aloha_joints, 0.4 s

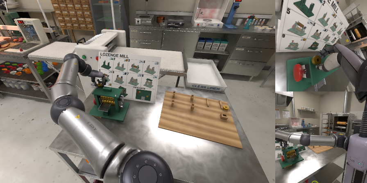R joints 95 20 -93 45 52 -85 75, 404 -605 162, 0 1 -100, -76 -65 -1, 20, tips 3 22 104, 20 55 105, 5 54 105, -8 34 53. Torso joints 715. Base. Head -78 40. Camera 68 -83 598, 16 -75 -64, -98 -21 0
[1.665, 0.352, -1.631, 0.781, 0.910, -1.483, 1.300, 0.24, 0.003, 0.022, 0.104, 0.020, 0.055, 0.105, 0.005, 0.054, 0.105, -0.008, 0.034, 0.053, 0.715, 0.000, 0.000, 0.000, -1.360, 0.699]

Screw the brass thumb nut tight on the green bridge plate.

[1.665, 0.363, -1.631, 0.761, 0.910, -1.493, 1.311, 0.13, 0.022, 0.022, 0.104, 0.020, 0.056, 0.106, 0.005, 0.056, 0.105, -0.008, 0.034, 0.055, 0.715, 0.000, 0.000, 0.000, -1.359, 0.699]
